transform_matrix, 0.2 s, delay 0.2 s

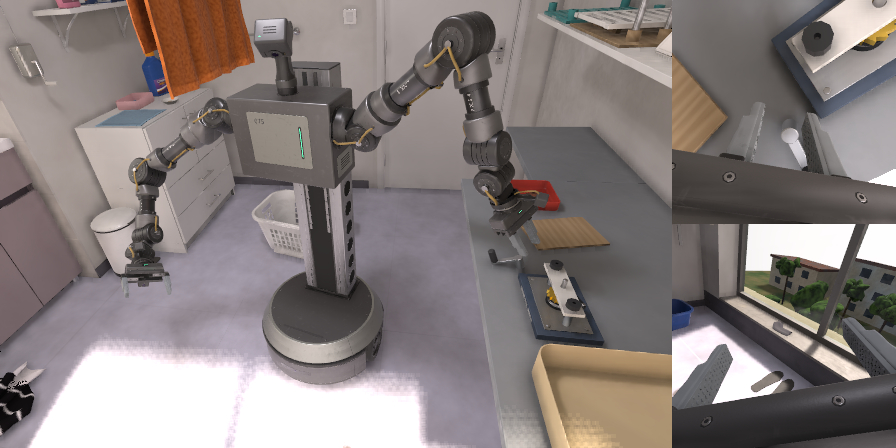R 538 -303 707, 60 80 -7, 74 -53 41, 110. L 196 737 904, -3 52 -85, 82 -48 -32, 38. Base. Camera 1077 644 1514, -74 -37 -56, -41 91 -7
right matrix: -0.293 0.744 0.600 0.538 0.299 -0.525 0.797 -0.303 0.908 0.413 -0.069 0.707; gripper: 0.110
left matrix: 0.576 0.817 -0.033 0.196 0.707 -0.478 0.521 0.737 0.410 -0.324 -0.853 0.904; gripper: 0.038
base: 0.000 0.000 0.000

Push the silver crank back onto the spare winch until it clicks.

right matrix: -0.293 0.744 0.601 0.538 0.300 -0.525 0.797 -0.303 0.908 0.413 -0.069 0.707
left matrix: -0.010 0.999 -0.053 0.186 0.758 0.042 0.651 0.726 0.652 -0.034 -0.757 0.882
